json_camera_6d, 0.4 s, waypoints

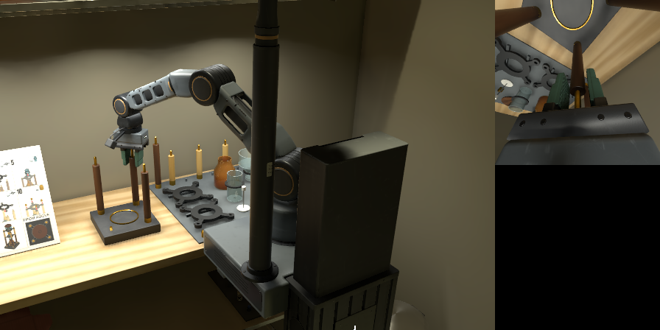R -363 -14 1685, -2 91 41, -97 -11 21, 30. Base. Camera 880, 2 -91 -41
{"arm": {"position": [-0.363, -0.014, 1.685], "rotation": [-0.236, 0.398, -0.886, -0.972, -0.113, 0.208], "gripper": 0.030}, "base": [0.000, 0.000, 0.000]}

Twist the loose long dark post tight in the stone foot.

{"arm": {"position": [-0.363, -0.014, 1.684], "rotation": [0.622, 0.332, -0.709, -0.783, 0.245, -0.572], "gripper": 0.014}, "base": [0.000, 0.000, -0.001]}
